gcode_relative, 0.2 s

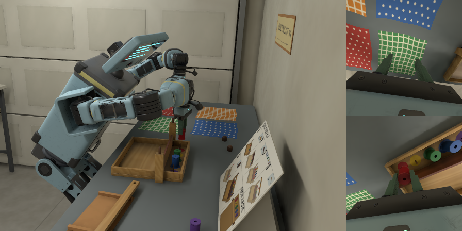R 481 -94 116, 0 0 -100, -26 -97 0, 30. L 422 274 181, -1 0 -100, -9 -100 0, 59. Base. Camera 601 -1490 662, -11 94 -32, 99 13 3

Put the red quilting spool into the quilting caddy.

T1 G91 G1 X-4.8 Y6.2 Z-10.8 A0.0 B0.0 C0.0 S19.6
